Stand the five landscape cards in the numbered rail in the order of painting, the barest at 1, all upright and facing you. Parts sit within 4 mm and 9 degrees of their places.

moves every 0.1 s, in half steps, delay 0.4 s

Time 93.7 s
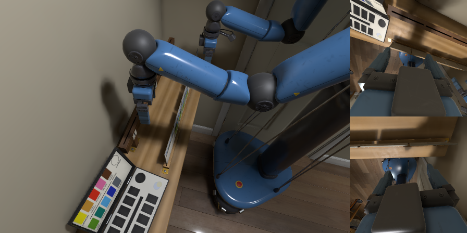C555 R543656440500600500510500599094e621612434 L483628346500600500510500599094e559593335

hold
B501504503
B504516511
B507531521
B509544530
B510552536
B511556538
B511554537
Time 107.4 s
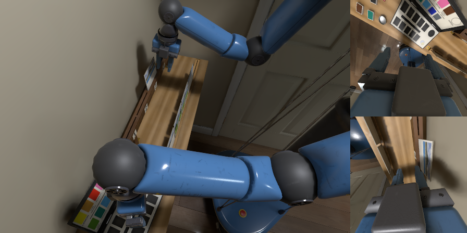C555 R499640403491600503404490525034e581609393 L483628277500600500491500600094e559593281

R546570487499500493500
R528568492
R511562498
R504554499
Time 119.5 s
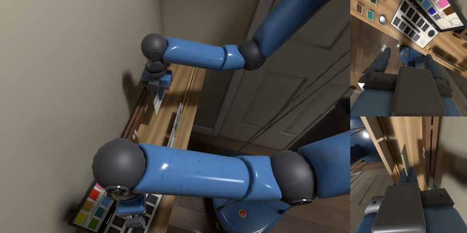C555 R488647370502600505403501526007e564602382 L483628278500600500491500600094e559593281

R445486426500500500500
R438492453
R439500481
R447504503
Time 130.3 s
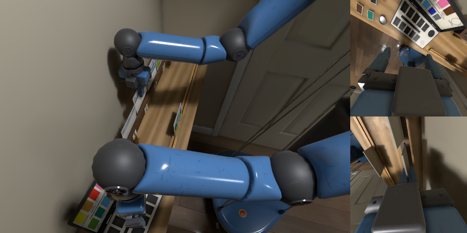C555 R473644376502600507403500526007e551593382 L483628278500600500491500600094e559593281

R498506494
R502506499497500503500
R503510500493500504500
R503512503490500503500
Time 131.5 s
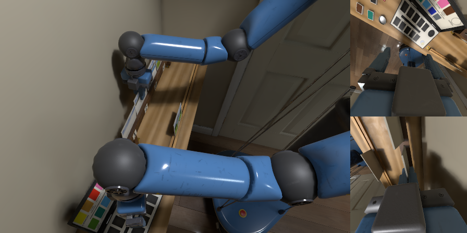C555 R472648376500600500403499526007e552594384 L483628277500600500491500600094e559593281

hold
hold
hold
R502496499
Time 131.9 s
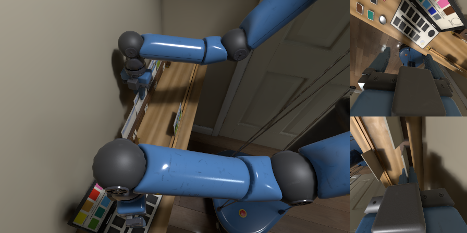C555 R472648376500600500403500526012e552594384 L483628277500600500491500600094e559593281

R502480499
R500460500
R498440501501500504500
R503434500502500509500
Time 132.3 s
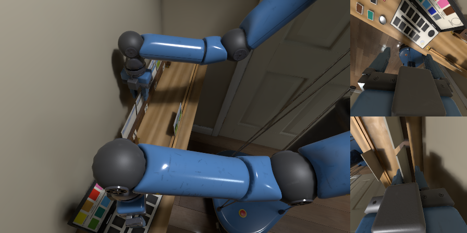C555 R472648376500600500403500526034e552594384 L483628278500600500491500600094e559593281

R525452495503500513500
R548478491505500515500
R568506487503500510500
R579530482
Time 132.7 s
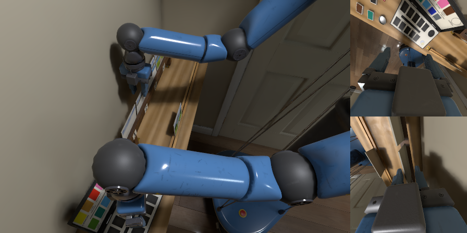C555 R472640376499600500403499526034e551594384 L483628278500600500491500600094e559593281

R579552482499500496500
R574566484498500491500
R568572484497500490500
R567572482497500490500
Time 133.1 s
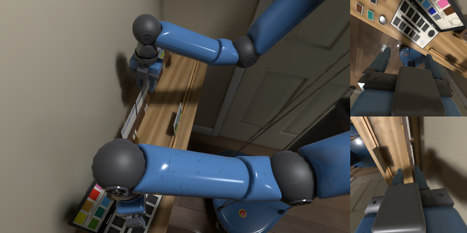C555 R483635374489599503404489526034e567603384 L483628278500600500491500600094e559593281

R564572485497500490500
R556570489498500491500
R538568492
R517566496
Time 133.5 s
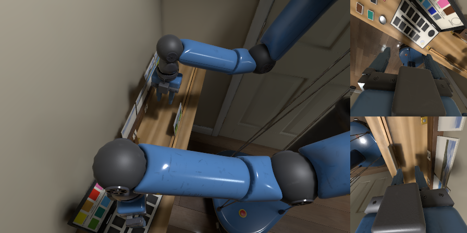C555 R498648370494600501404494526034e577608384 L483628278500600500491500600094e559593281

R507558499
R503546500
R502528499
R500510500
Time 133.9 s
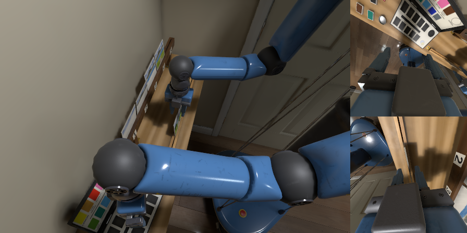C555 R509664367500600500403500526034e587610386 L483628278500600500491500600094e559593281

R500502500
hold
hold
hold
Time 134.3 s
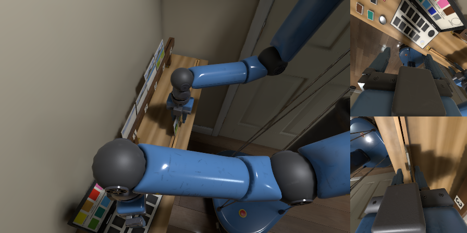C555 R510674367500600500403500526034e588610386 L483628278500600500491500600094e559593281

hold
hold
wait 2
R500500500500500500466
hold
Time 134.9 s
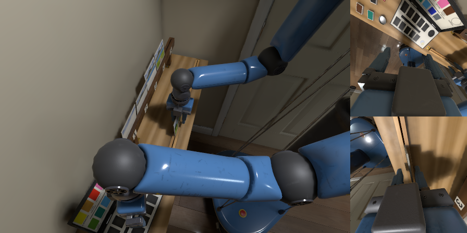C555 R510674367500600500403500526034e588610386 L483628278500600500491500600094e559593281

hold
hold
hold
hold
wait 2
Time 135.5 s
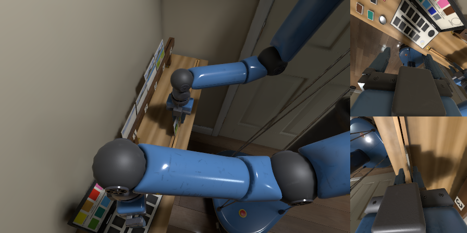C555 R510674367500600500403500526010e588610386 L483628278500600500491500600094e559593281

R500486500
R498464501
R484446506
R459436514
R449438536500500497500
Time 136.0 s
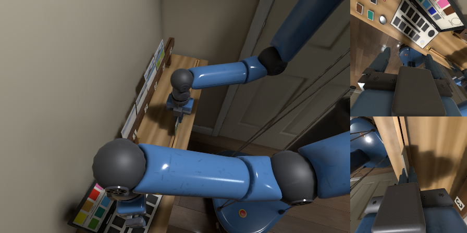C555 R510674367500600500403500526007e588610386 L483628278500600500491500600094e559593281

R460448564
R478462588503500500500
R496474600
R509480606503500500500
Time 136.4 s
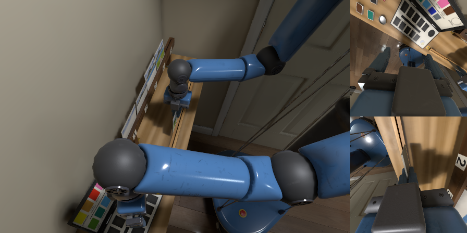C555 R504662369500600500403500526007e581609386 L483628277500600500491500600094e559593281

R512482606504500499500
R509482606
R507482607
R509484606504500499500
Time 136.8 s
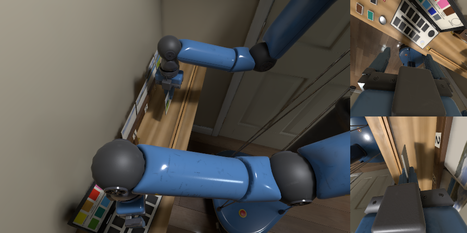C555 R500655386500600500403500526007e579608389 L482628277500600500491500600094e559593281

R509482606
R507480604
R509482606504500499500
R509482606
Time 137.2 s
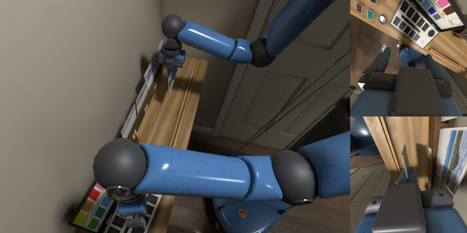C555 R503650412501600502403500526007e579608396 L483628278500600500491500600094e559593280

R507480607
R507482607503500500500
R507482604504500499500
R497484595
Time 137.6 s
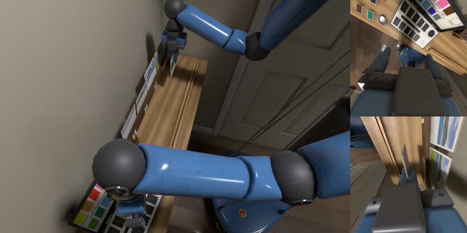C555 R505647436502600504403500526007e575606404 L483628278500600500491500600094e559593281

R475490579
R459496556503500500500
R454502532
R461504513
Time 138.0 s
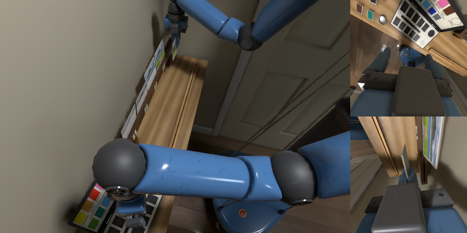C555 R507643456502600505403500526007e572603411 L483628278500600500491500600094e559593281

R477500504
R490498501
hold
hold
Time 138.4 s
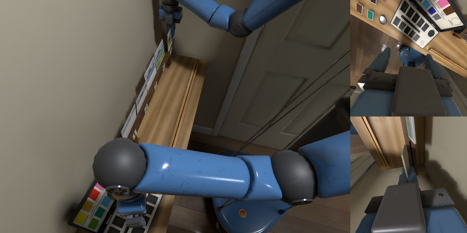C555 R499643470502600507403501526007e562595421 L483628278500600500491500600094e559593281

R500500500
hold
hold
hold
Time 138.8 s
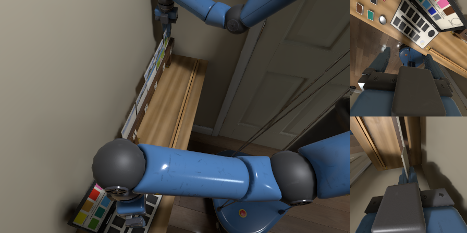C555 R497643470502600507403500526007e561594421 L483628278500600500491500600094e559593281

hold
R507502499
R513508497498502501500
R509510498
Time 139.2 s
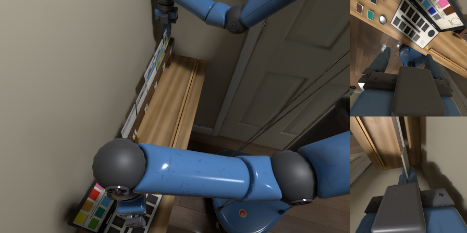C555 R496643470502600507403500526007e561594421 L483628278500600500491500600094e559593281

R500506500
R493504501
R492504499
R496504498
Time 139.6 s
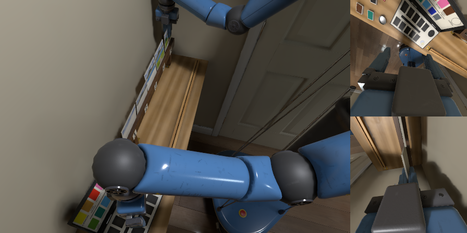C555 R498644470502600506403500526007e562595421 L483628278500600500491500600094e559593281

R499504496
R502510496497500503500
R503512500494500502500
R503512503491500502500
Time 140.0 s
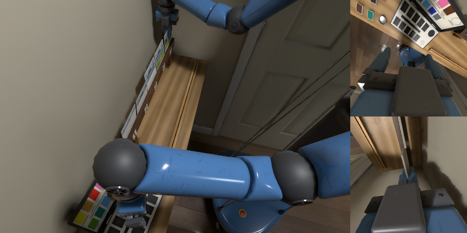C555 R497645470502600506404500526007e561594421 L483628278500600500491500600094e559593281

R502510506490500503500
hold
hold
hold
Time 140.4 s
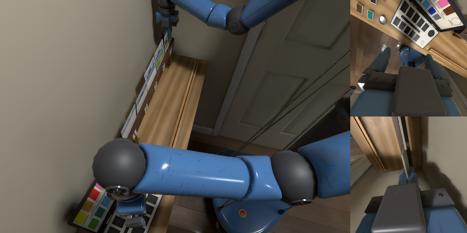C555 R497647470501600504404500526007e562595421 L483628278500600500491500600094e559593281

hold
R500498500500500500527
hold
hold
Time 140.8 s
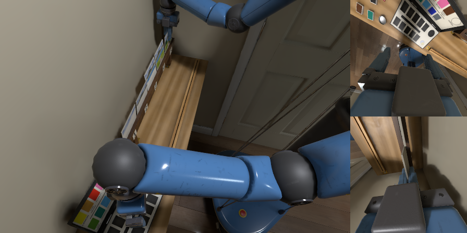C555 R497648470500600500403500526007e562594423 L483628278500600500491500600094e559593281

hold
hold
hold
R501488502
R501470502
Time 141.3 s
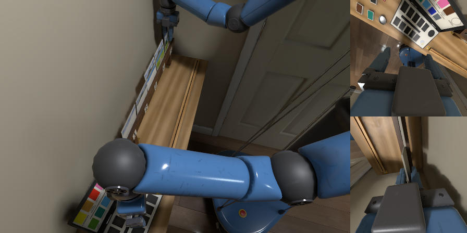C555 R497648470500600500403500526025e562594423 L483628278500600500491500600094e559593281

R500450500500498500500
R500434500501498504500
R513440497503500510500
R536464490503500513500
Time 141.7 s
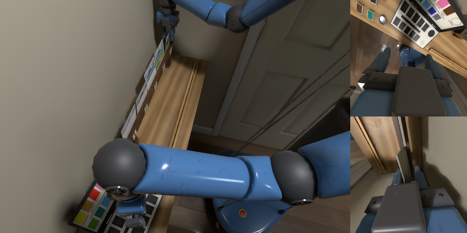C555 R497646471500600500403500526034e562594423 L483628278500600500491500600094e559593281

R561488485504500517511
R578504481504500520500
R591512477504500520521
R594512478504500520500
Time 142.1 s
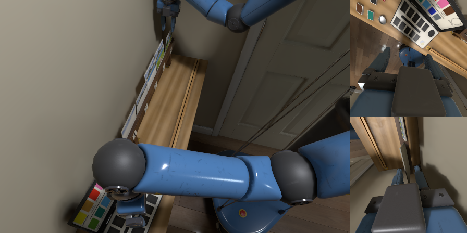C555 R499634470494600502403494525034e566597421 L483628278500600500491500600094e559593281

R582512479503500519506
R562510484503500516500
R538506489502500509500
R515502495
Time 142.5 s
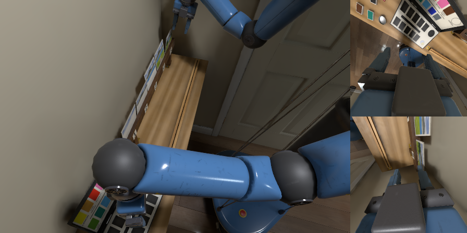C555 R517635465479598505405479525055e586608410 L483628278500600500491500600094e559593281

hold
hold
hold
hold
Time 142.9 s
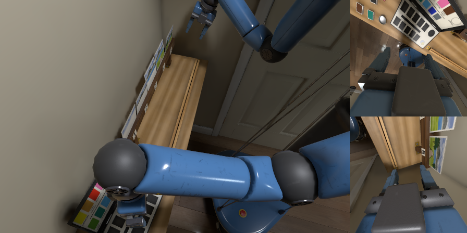C555 R528636462470595508408469524060e595611402 L483628277500600500491500600094e559593281

hold
hold
hold
hold
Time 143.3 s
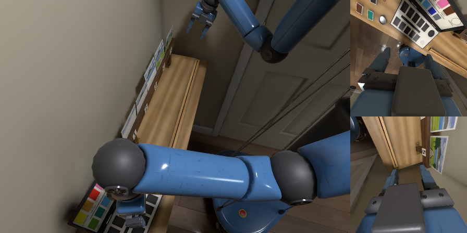C555 R528636462470595507408469524060e595611402 L483628278500600500491500600094e559593281

hold
hold
hold
hold
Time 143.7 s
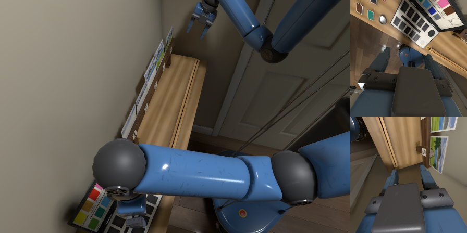C555 R528636462470595507408469524060e595611402 L483628278500600500491500600094e559593281

hold
hold
hold
hold
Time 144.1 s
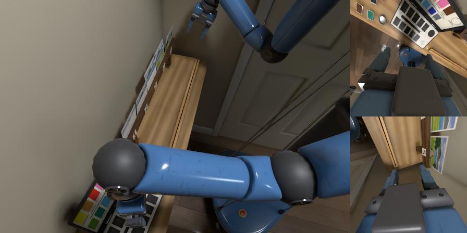C555 R528636462470595507408469524060e595611402 L483628278500600500491500600094e559593281

hold
hold
hold
hold
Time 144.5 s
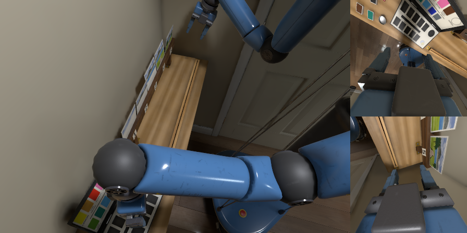C555 R528636462470595507408469524060e595611402 L483628278500600500491500600094e559593281

done
